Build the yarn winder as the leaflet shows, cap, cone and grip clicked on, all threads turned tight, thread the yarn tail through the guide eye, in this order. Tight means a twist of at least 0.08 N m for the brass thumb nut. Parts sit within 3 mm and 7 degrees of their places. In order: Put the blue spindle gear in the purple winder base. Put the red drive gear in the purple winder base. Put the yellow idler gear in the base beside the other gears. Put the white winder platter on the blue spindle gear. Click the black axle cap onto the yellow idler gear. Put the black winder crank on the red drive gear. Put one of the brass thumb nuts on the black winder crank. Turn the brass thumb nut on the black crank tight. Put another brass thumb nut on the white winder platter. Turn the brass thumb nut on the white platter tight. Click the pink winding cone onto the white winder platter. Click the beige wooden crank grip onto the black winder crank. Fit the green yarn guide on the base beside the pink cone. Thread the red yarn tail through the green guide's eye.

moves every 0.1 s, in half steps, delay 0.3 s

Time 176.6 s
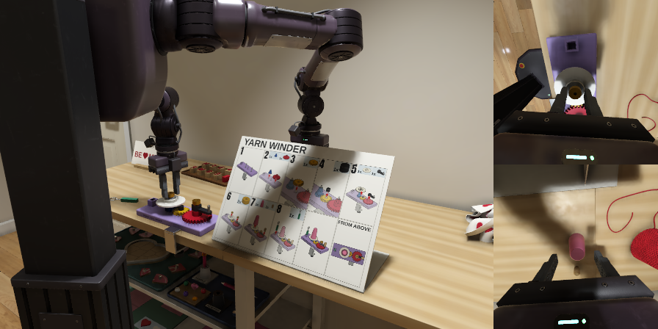C516 R544592527500600500419500558071e547490460 L437603517500600500562500578032e378489525

L497500499500388500500
L497498497500388500500
L497498497502386499500
L497500499502386499500
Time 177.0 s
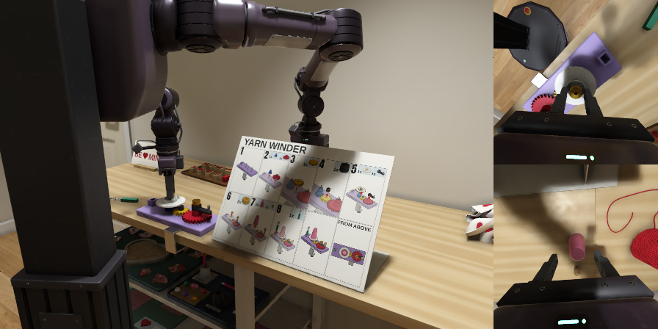C516 R545592527500600500419500558071e547490459 L437603517500600500469500595032e372500524

L497500499500386500500e493526492
L497500497500388500500e501510496
L499498498502388499500e504500499
L499498498500386500500e502502499
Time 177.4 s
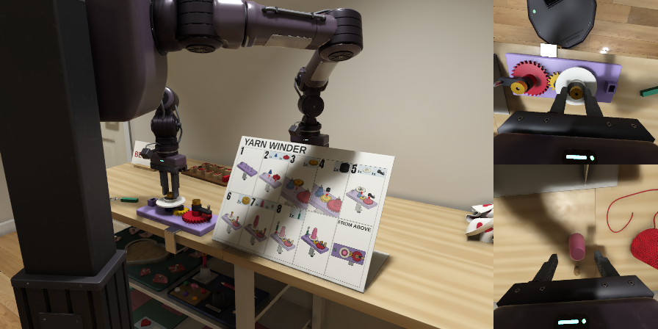C516 R545592527500600500419500558071e547490460 L437603517500600500407500537032e368508523

L499498496499386498500e504498501
L497500497500388500500e503496501
L497498499500388500500e506498500
L497500499500386500500e504502499
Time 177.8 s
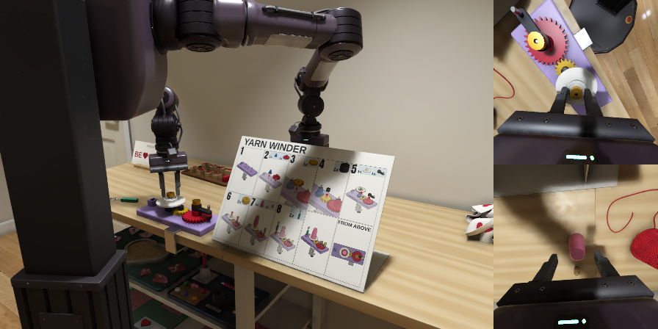C516 R545592527500600500419500558071e547490460 L437603517500600500407500462032e368508522

L499498498502386499500e501506497
L497498499502386499500e504498501
L497498499500386500500e502502499
L499498498499388498483e502502499
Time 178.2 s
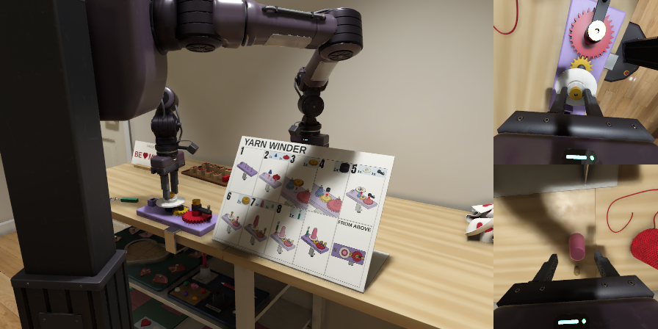C516 R545592527500600500419500558071e547490460 L437603517500600500470500405032e368508522

L497500497499388498500
L497498499500394500500e496520493
L497500497500434500500
L499500496500478500500
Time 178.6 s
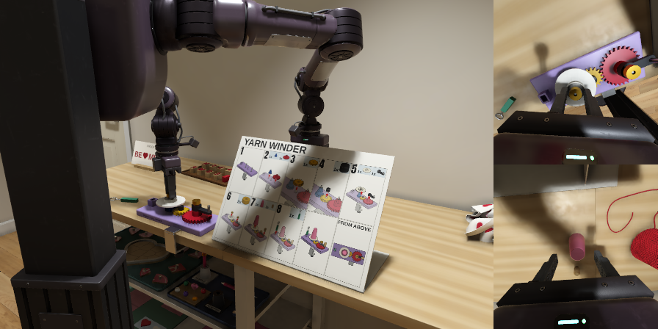C516 R545592527500600500419500558071e547490460 L437603517500600500554500416032e368508522

hold
hold
hold
hold
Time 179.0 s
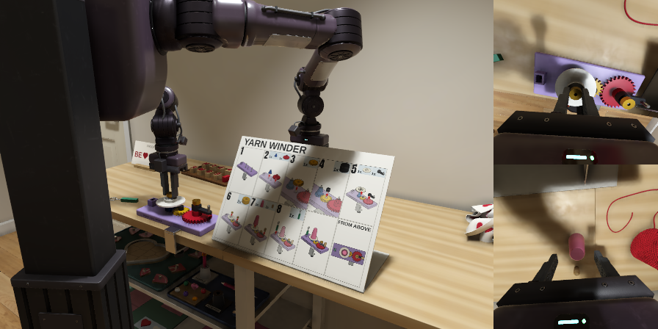C516 R544592527500600500419500558071e547490460 L437603517500600500588501453023e367511521

L499500496500550500500
L499500496500598500500
L499500496500614500500e516468510
L499500496500614500500
L499500496500614500500
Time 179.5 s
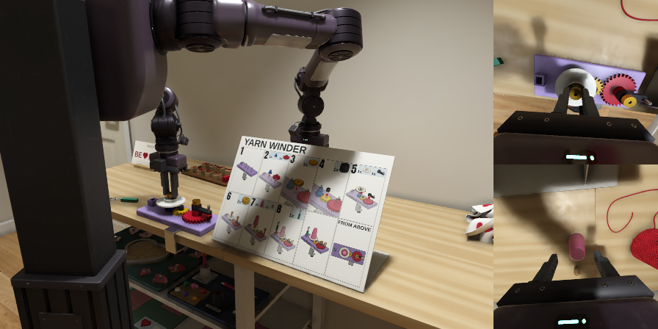C516 R544592527500600500419500558071e547490460 L437603517500600500580501440023e368510522

L499500498500614500500e521462508
L497498499500612500500
L497498499500612500500
L497498499501614502500e526462502
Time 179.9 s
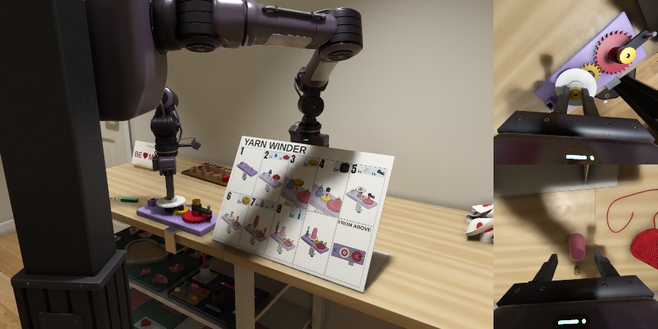C516 R545592527500600500419500558071e547490460 L437603517500600500505500400023e370503524

L497498499501614502500
L500498500500612500500e531458498
L500498500500612500500
L500498500502614499500e520482498
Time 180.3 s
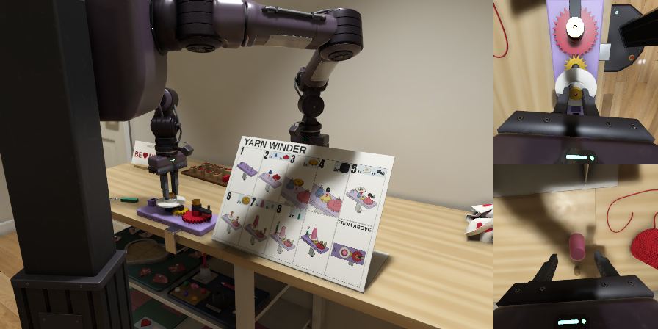C516 R545592527500600500419500558071e547490460 L437603517500600500427500432023e375494525

Re498498507 L500498500502614499500e506498500
L500498500500612500500e504502499
L500498500500612500500e504502499
L500498500502612499500e504498499
